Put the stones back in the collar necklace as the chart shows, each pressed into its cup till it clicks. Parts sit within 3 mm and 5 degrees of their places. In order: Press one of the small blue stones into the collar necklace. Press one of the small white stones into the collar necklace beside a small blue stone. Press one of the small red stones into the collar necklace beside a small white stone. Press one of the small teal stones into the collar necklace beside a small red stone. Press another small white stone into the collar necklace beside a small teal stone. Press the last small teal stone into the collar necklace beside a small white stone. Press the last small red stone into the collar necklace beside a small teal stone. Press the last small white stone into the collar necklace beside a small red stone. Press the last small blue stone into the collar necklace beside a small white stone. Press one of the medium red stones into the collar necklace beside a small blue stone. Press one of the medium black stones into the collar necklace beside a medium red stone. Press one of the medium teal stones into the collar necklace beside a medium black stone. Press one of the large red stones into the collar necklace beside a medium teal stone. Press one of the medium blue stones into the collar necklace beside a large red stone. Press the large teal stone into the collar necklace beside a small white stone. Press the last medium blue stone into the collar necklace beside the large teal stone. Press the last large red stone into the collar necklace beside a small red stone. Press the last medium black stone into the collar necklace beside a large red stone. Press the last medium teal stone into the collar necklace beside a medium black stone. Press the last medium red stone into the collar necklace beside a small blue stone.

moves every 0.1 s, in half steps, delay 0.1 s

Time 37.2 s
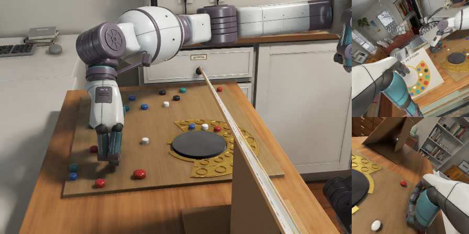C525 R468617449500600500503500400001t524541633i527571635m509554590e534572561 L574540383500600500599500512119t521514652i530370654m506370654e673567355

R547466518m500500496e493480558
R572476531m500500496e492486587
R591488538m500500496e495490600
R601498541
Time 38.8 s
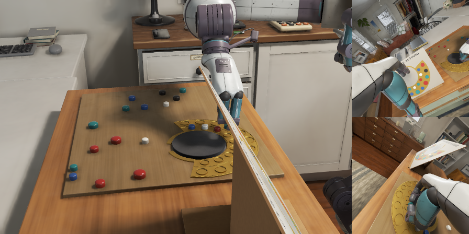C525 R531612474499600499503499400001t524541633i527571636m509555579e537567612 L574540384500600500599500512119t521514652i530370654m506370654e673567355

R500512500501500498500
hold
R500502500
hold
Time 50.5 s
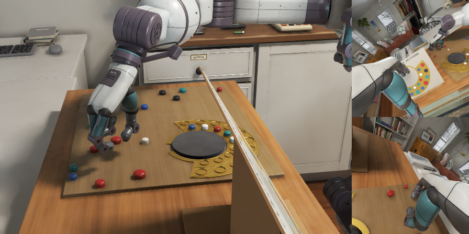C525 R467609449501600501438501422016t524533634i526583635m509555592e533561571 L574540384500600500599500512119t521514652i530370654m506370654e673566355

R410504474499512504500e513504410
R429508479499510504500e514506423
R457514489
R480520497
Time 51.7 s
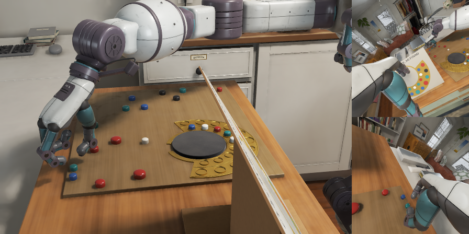C525 R447613443500600500432500427016t524533634i526583635m509555592e536565550 L574540383500600500599500512119t521514652i530370654m506370654e673567355

R501514496t500501500i500498500
R500528494t500505500i500495500
R500530494
R499518498i500495500
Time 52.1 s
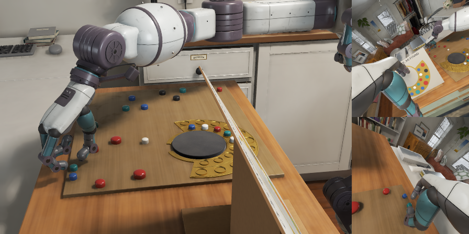C525 R447617442500600500432500427011t524535634i526580635m509555592e536566550 L574540384500600500599500512119t521514652i530370654m506370654e673567355

R500506500i500495500
Ri500495500
R500500500t500502500i501495500
Rt500503500i500495500
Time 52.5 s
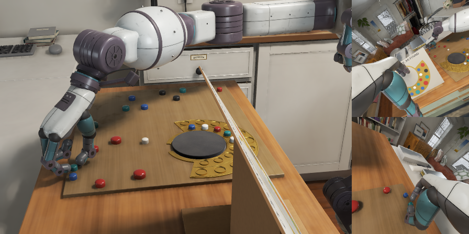C525 R446618442500600500432500427006t524538634i527574635m509555592e536567550 L574540384500600500599500512119t521514652i530370654m506370654e673567355

Rt500504500i500495500
Rt500505499i500495500
Rt500500499i500499499
R500500500t501502498i501498498m500500499
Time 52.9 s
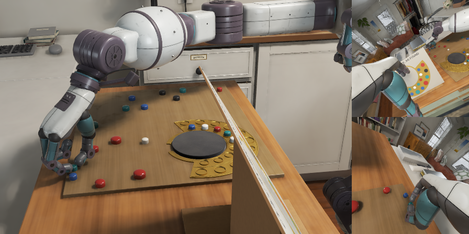C525 R446618442500600500432500427001t524541634i527570636m509555592e536567550 L574540384500600500599500512119t521514652i530370654m506370654e673567355

R500492500t501503498i501496497m500499496
R504480501t501505498i501495498
R526466505t500506498m500500496
R553462510m500500496e488470561
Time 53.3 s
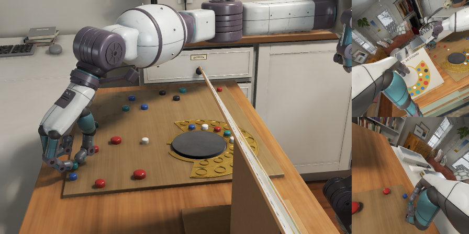C525 R447616442500600500432500427001t524540633i527570635m509554589e536567550 L574540383500600500599500512119t521514652i530370654m506370654e673567355

R584470518m500500496e485470589
R606484521m500500496e486476593
R620498525e489484590
R622502523m500500496e494484579
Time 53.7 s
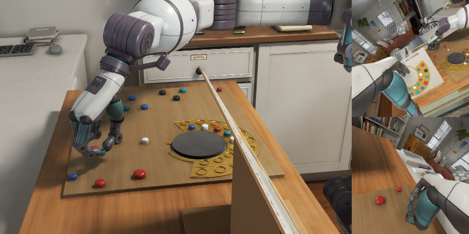C525 R464610446498600500431499427001t524541633i527570636m509554584e533562565 L574540384500600500599500512119t521514652i530370654m506370654e673567355

R622504523501500496500e498486570
R620502523e501486560
R620500523m500501498e502486554
R622502523e502488546
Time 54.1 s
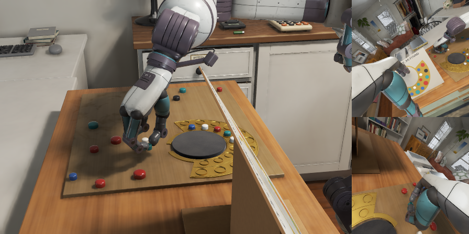C525 R488610450498600499431498428001t524541633i527570636m509554581e533558581 L574540383500600500599500512119t521514652i530370654m506370654e673567355

R622502523e503490542
R620502523e504490534
R620500523e504488526
R619502521e503488519
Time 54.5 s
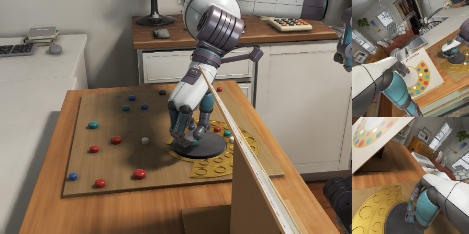C525 R512611455498600499431498428002t524541633i527570636m509555579e533556590 L574540384500600500599500512119t521514652i530370654m506370654e673567355

R605502519e503488513
R583506515
R549514509
R522518504
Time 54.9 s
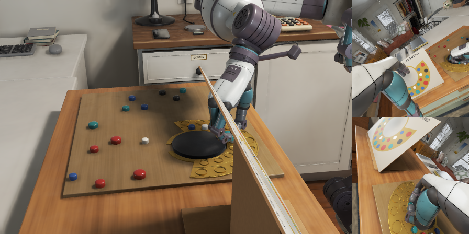C525 R531611459498600499431498427002t524541633i527570636m509555579e534554593 L574540384500600500599500512119t521514652i530370654m506370654e673567355

R506518500
R502512499
R500504500501500498500
hold
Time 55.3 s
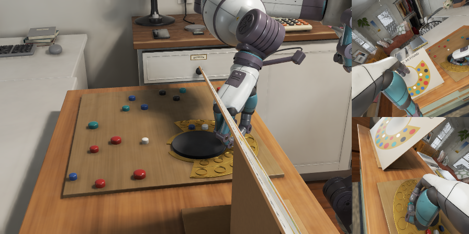C525 R533614459499600500431499427002t524541633i527570636m509555579e534556593 L574540383500600500599500512119t521514652i530370654m506370654e673567355

R500500500
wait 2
R497504497t502509497i502491495m500500501
R495508497t502514494i503486492
R495510497t502515493i503485491
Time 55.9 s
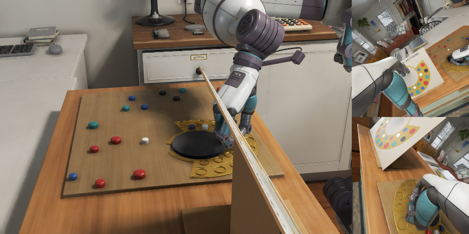C525 R533614459500600500431500428001t524541633i527570636m509555579e534556593 L574540384500600500599500512119t521514652i530370654m506370654e673566355

R498512499t502516492i502484490m500501499
R500518500i499484490
R499526502
R499528502e499508502
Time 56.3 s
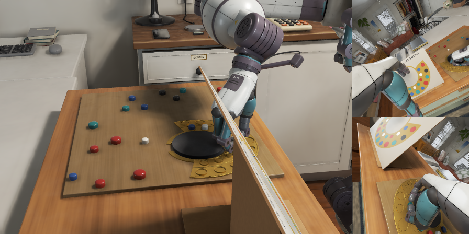C525 R532616458500600500431500427002t523541634i528570636m509556579e533558592 L574540384500600500599500512119t521514652i530370654m506370654e673566355

R499528502t503517492i503485491e499506502
R499518502
R499506502
R499504502
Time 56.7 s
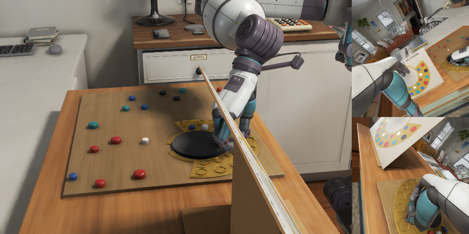C525 R532617458500600499431499427002t523540633i527570635m509556579e533558592 L575540384500600500599500512119t521514652i530370654m506370654e673567355

R499504502
hold
hold
hold
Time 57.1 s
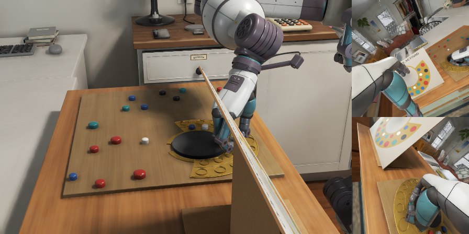C525 R532616458500600500431500427002t524541633i527570636m509556579e533557592 L574540384500600500599500512119t521514652i530370654m506370654e673566355

R499502502t501509497i502492496
R499498502t500501500i500499500
R499486502t500499500i500501500
R499472504t500498500
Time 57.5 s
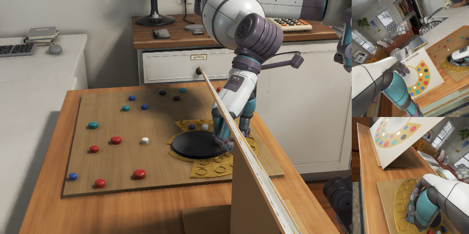C525 R532616458500600500431500427002t524541634i527571636m509556579e533557592 L574540383500600500599500512119t521514652i530370654m506370654e673566355

R500462525500498500500i500502500
R501466550500494500500t500496500i499506500m500499506e510478556
R502476579500492500500t500493500i498509499m500498509e517484587
R502488598500492500500t500491501i498510499m500498509e523496603
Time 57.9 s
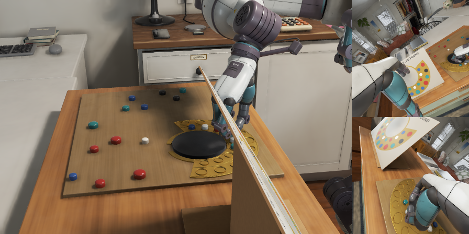C525 R532610465500600500433500426006t524538633i527575636m509555582e534554598 L574540383500600500599500512119t521514652i530370654m506370654e673567355

R501496608500492500500t500495500m500500507e529506617
R500500610501490498500t501499500m500500505e536510617
R502500610501490498500i500501500e543512614
R500500610501492498500e549506612
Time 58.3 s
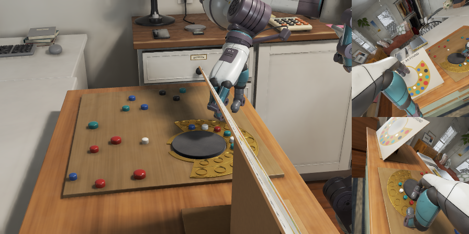C525 R532609486499600499438499422016t524532634i526583635m509554591e540554620 L574540384499600500599500512119t521514652i530370654m506370654e673567355

R503502608501492498500
R501500608501492498500
R503502608502490499500m500500501
R500500610502490499500e571508599
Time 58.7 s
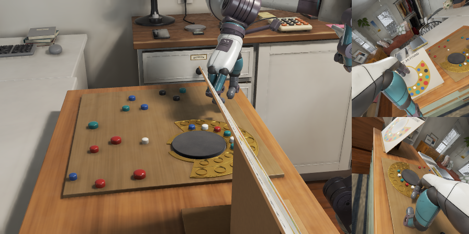C525 R533609508499600499442499418016t525532634i526583635m509554592e551557642 L574540383499600500599501512119t521514652i530370654m506370654e673567355

R501500608501490498500e578506597
R500500610501492498500e584508592
R500500610500492500500e589510587
R501502608500492500500
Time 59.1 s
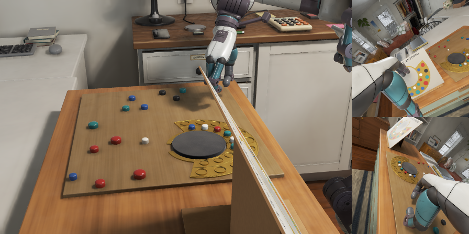C525 R533609530499600500448499415016t525532634i526583635m509554593e566559663 L574540383499600500599501512119t521514652i530370654m506370654e673567355

R501504591501492498500
R500508572
R500516541502496499500
R500522516
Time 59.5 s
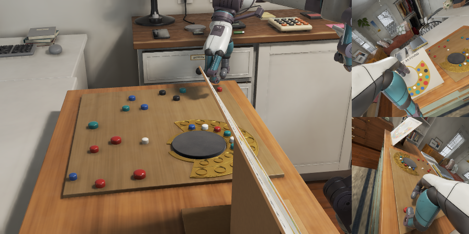C525 R533610547500600499452499412016t525532634i526583635m509554593e583562677 L574540384500600500599500512119t521514652i530370654m506370654e673567355

R499520502
R498512499
hold
hold
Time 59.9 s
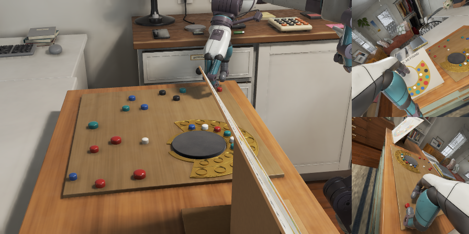C525 R533613548500600500453500412016t525532634i526583635m509554593e584564678 L574540383500600500599500512119t521514652i530370654m506370654e673566355

hold
R503514497t499504500i500496500
R505524495t500505500i501495500
R505526495i501495500
R501516498i501495500
